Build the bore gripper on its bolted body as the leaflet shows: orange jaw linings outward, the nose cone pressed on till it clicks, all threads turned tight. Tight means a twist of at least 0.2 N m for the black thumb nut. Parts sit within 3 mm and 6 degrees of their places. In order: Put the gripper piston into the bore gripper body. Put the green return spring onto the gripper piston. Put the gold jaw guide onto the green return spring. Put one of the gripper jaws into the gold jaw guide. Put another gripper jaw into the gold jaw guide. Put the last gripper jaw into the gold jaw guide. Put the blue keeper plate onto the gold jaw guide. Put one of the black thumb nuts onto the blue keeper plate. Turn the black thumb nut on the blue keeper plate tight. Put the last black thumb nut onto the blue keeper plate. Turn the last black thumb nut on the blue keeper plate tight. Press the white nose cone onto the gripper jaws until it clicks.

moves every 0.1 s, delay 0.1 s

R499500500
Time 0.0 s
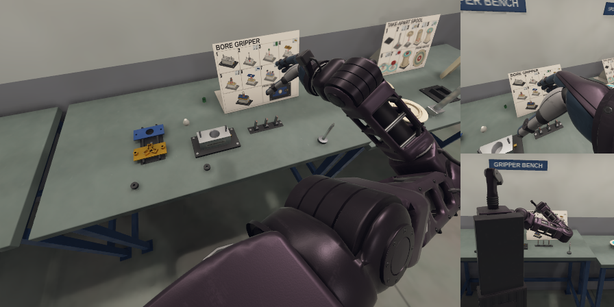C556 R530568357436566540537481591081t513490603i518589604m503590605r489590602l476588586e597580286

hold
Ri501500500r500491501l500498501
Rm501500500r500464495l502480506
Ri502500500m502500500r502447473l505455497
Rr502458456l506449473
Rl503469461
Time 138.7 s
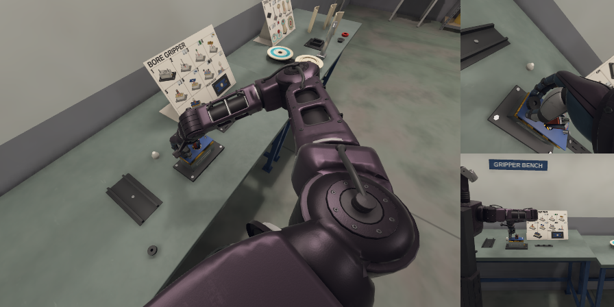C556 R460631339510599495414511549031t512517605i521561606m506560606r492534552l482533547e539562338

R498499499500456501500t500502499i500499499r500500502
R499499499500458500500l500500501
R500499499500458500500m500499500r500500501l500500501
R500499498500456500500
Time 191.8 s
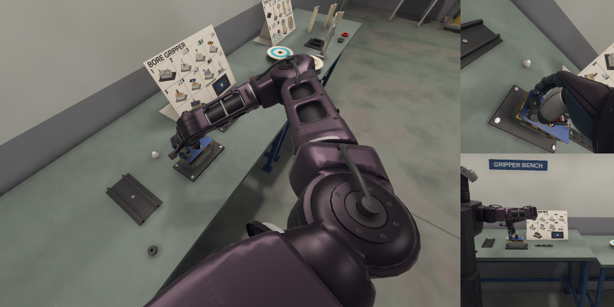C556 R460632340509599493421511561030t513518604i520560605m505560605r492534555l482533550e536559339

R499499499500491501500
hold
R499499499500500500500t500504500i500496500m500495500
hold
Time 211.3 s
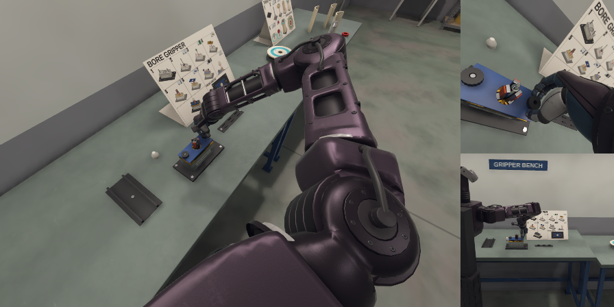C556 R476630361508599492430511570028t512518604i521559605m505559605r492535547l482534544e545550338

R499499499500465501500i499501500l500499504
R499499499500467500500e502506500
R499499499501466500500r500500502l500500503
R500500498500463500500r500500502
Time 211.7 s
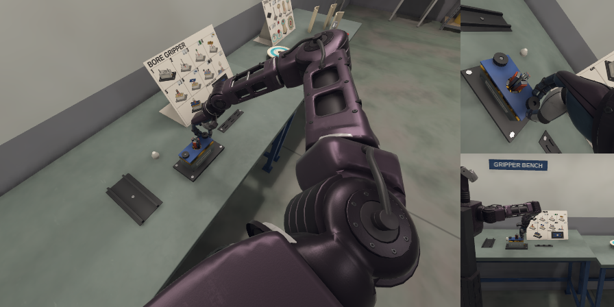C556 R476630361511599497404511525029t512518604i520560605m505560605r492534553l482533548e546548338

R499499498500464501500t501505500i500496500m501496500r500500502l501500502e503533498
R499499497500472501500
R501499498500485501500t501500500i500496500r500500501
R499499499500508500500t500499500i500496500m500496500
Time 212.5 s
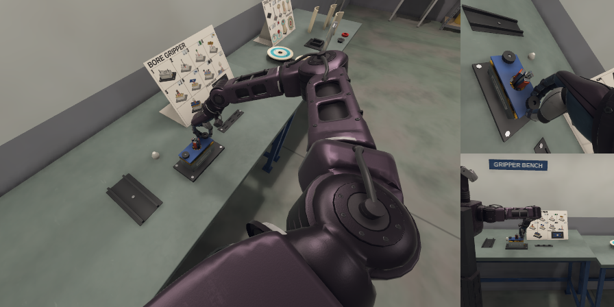C556 R476631361511599498403511522023t513519605i520554605m506554606r492534555l482533550e549556337

R501500500500543500500t501516496i499495498m499494497
R500499500500548500500i499493498m499492497r500500497
R500499500501553500500i499491498m500491497l501500498
R500499501501556500500r500500498
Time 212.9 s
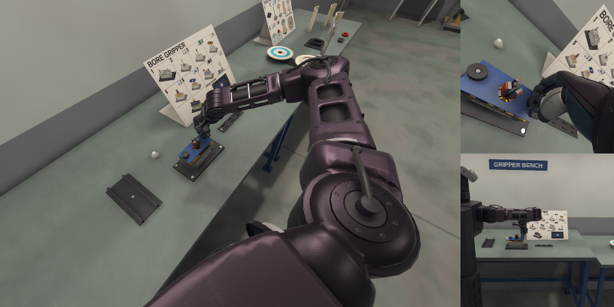C556 R476630361507599491436511576020t512522604i520554605m505555605r492534553l482533548e551559336

R501499500501558501500i498492498r500500498l500500498e473506505
R501500499500558500500r500500498l500500498e463492507
R501499499500550500500e461485506
R501499499501530499500r500500498l500500498
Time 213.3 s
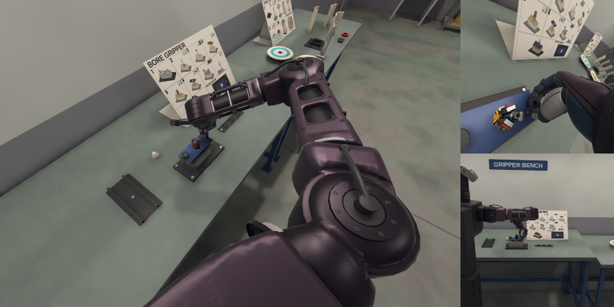C556 R476631361498599489512511599020t512521604i520553605m506554605r492533550l482533546e540561338

hold
Re497496501
Rt503514496m499493497r499501499l500501499
hold
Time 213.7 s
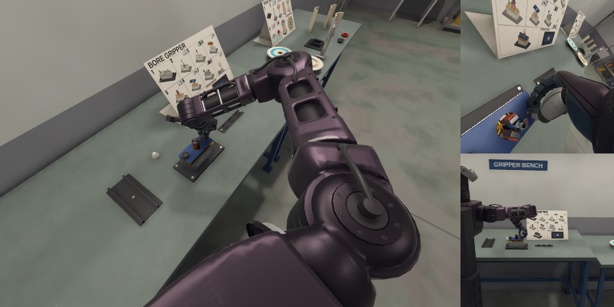C556 R476631362497600491529510595020t512521604i520553605m506554605r492533549l482533544e533558339

hold
R500499498500504500500t501510498i499496499m500496499
Rt500502500i500499500m500499500e496494500
R499499499500482500500t500498500i500501500m500502500e505483501
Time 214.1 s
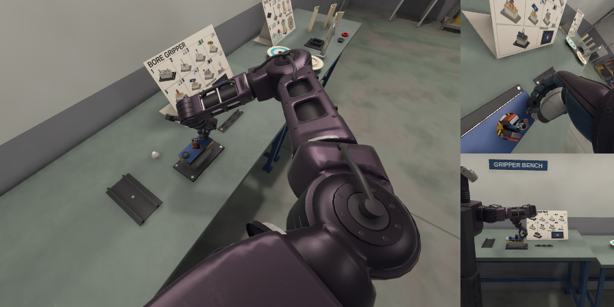C556 R476631361497599491532510594020t513521604i520554605m505554605r491534548l482534544e533557339

R498499499500457500500t500496500i500503500m500504500
R499499498499445500500i500504500
R499498498500443500500
R499499498500444500500t500501500i500503500m500503500r500500502l500499502
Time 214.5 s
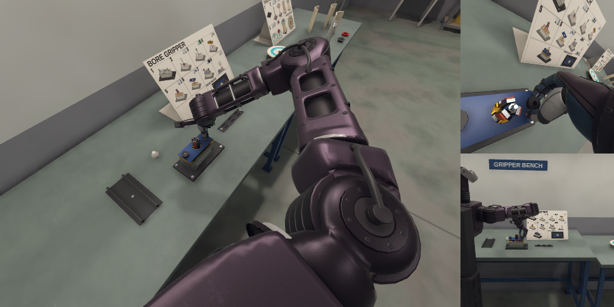C556 R476630361503599489474511596028t513517604i520557605m505558605r491534548l482534544e539552339

R498499498500445500500l501498502
R498499498500453501500i500502500r500500504l500499504
R499499498500461501500
R499499499500467501500l500500502
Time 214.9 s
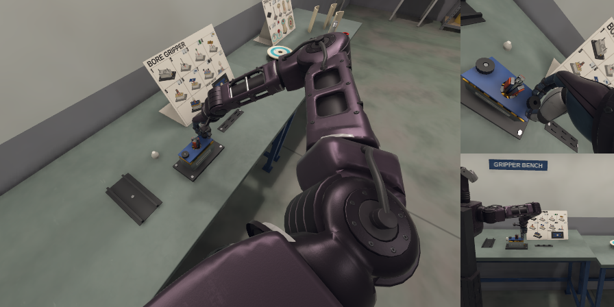C556 R476630361509599494416511554029t513518604i520560605m505560605r491534551l482533547e547549337

R499499500500467500500r500500502l501500501e503510500
R499499499500465500500l501500501
R500500497500463500500r500500502l500500501e505531498
R499499497500466501500t499505500i500495500m501495500r500500502l500500502
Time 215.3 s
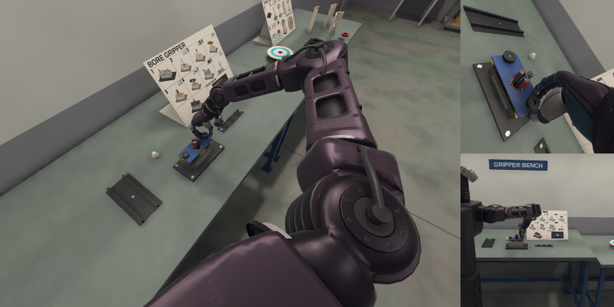C556 R476630361511599499401511508029t513518604i520560605m505560605r491534554l482533549e547552337

R500499498500476501500t499500500
R499499498500494501500i500495500m500495500
R500500499501517499500i500494500m500494500
R501500500501535499500i500494500m500494500
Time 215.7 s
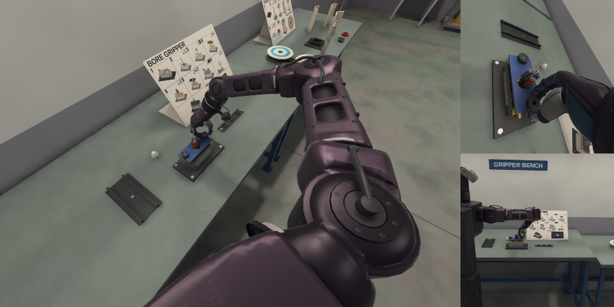C556 R476630361510599501402510486024t512518604i520555606m505555606r491534555l482532550e547559337

R501499500500541500500t500501500i500498500m500499500e509492498
R501500499500541500500t501507499i499497498m499497498r500500499l500500499e510501497
R501500500500542500500t501513497i498494497m499494496r500500497l501500498
R501500501500547500500t502515496i498493497m499491496
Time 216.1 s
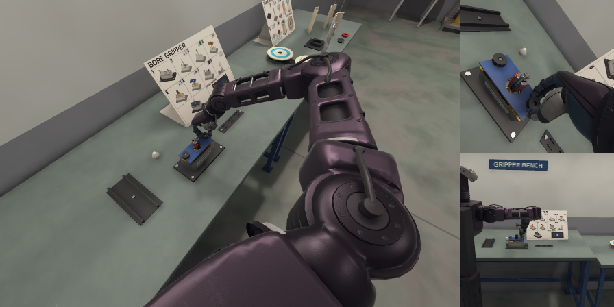C556 R476631361510599495410511541021t512520604i520553605m505555606r491534555l482532550e551557336

R501499501501552500500t501513497l501500498
R501499500501555500500t501513497i499492498m500491497r500500498l501500498
R502499500501557501500t500513497r500500498
R502500499500558500500r500500498l500500498e468501506
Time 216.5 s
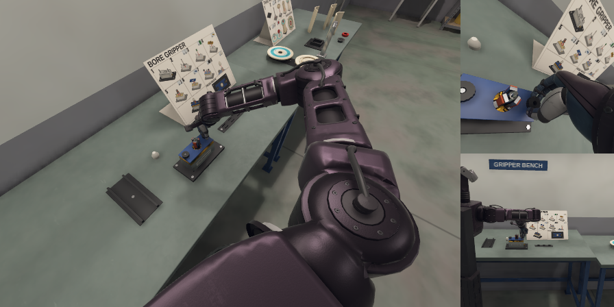C556 R476630361504599490462511592020t513521604i520553605m505554605r492534552l483532547e548561337

R501500498500557500500t500512497i499493498m500493497e458488507
R501499498501544499500t500505499i499497499m500497499e464482506
R501499498501525499500t501500500i500501500m500501500r500500501l500500501e476485503
R501499499500494500500t501497500i500503500m500502500e496482501
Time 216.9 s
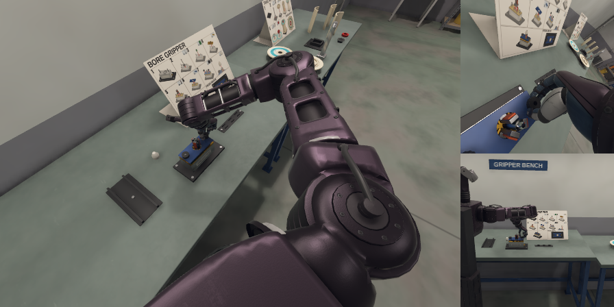C556 R476630362496600491531510595021t512520604i520552605m505555606r492534551l482532546e535557339

R500499499499464500500t501496500i500504500m500504500
R499499498500448500500
R499499498500442500500t500499500i500505500m500504500
R498499498500442500500t500501500r500500502l500500501
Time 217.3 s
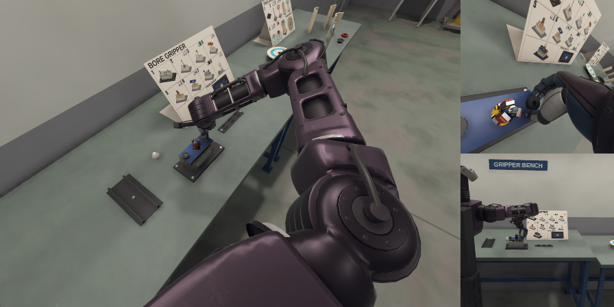C556 R476632362502599490481511598028t513517604i520557605m505559606r492534552l482533547e538554339

R498500497500443500500
R498499498500450501500l500500501
R498498499500459501500r500500502l500500501
R498498499500465501500l500500501
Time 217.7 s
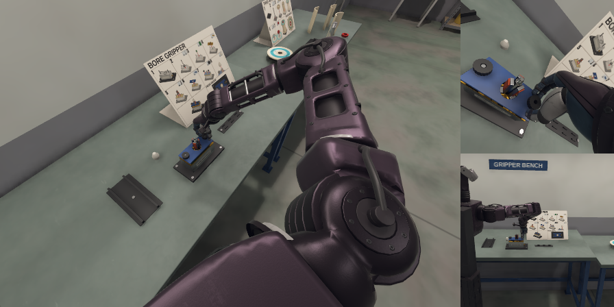C556 R476632361509599493419512557030t513518604i520560605m505561606r492534553l482532548e547551337

R499499499501467501500l501500501e501506500
R499499499501465501500r500500501l501500501
R500499498500463500500l500500501
R499498497500464501500t500504500i499495500m500494499e503532498
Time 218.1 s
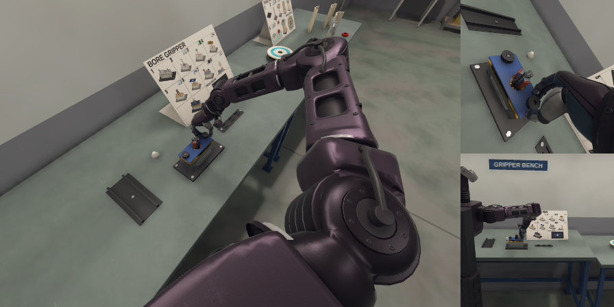C556 R476630361511599499401511512030t513518604i520560605m505561606r492534555l482532549e547551337

R499499497500473501500
R501500499500487500500t500499500i500495500m500494500
R499499499500510499500i500495500m500495500
R500500500500531499500i500495500m500501500
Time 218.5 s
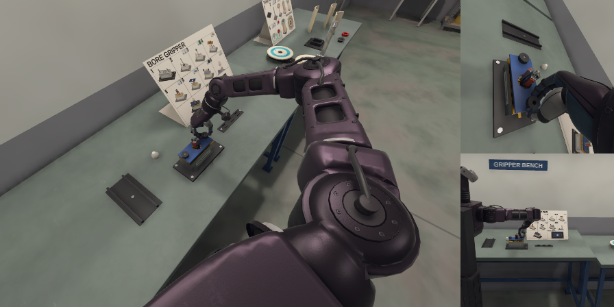C556 R476630361510599502402510482024t513519604i520555605m505555605r492534555l482532550e547560337

R501500500500540500500t500505499i500499499m500499499
R501500499500541501500t500511498i499497498m500496498r500500498l501501499e511495497
R500500499500540500500t501516497i499494498m500493498l501500498e509505497
R500500500500544500500i499493498m500492497r500500497l501500498
